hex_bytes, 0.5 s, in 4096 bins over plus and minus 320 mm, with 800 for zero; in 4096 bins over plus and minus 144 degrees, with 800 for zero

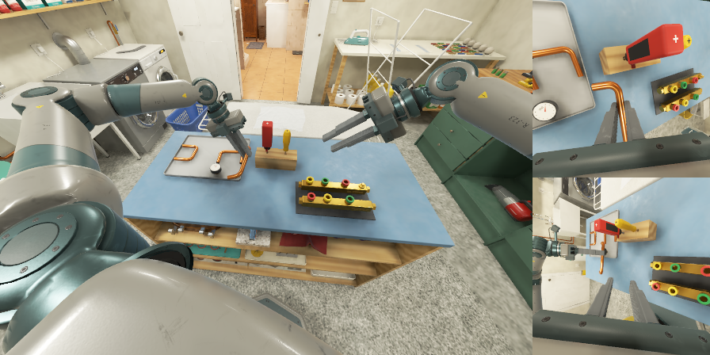R 193 334 422, -69 71 16, 69 71 -17, 36. L -79 471 526, 42 91 -7, 89 -42 -16, 15. Base. Head 28 49. Camera 621, 0 76 65, 100 0 0

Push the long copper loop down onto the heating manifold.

802803954800800800B8A791B698A374F7F181DFFF800800800800800
